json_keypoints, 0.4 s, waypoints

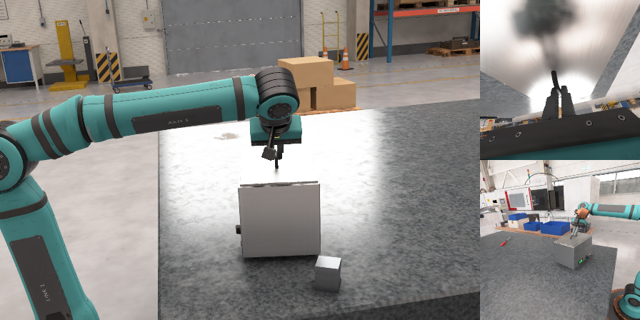R 531 78 210, 16 62 -76, -97 25 0, 7. Camera 231 -965 556, 19 93 -31, 97 -22 -6
{"arm": {"points": [512.2, 3.3, 301.4, 544.3, 75.0, 209.7, 518.5, 81.6, 209.6]}}

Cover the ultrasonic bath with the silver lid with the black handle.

{"arm": {"points": [512.5, 3.4, 301.3, 552.8, 73.1, 209.7, 510.5, 83.8, 209.6]}}
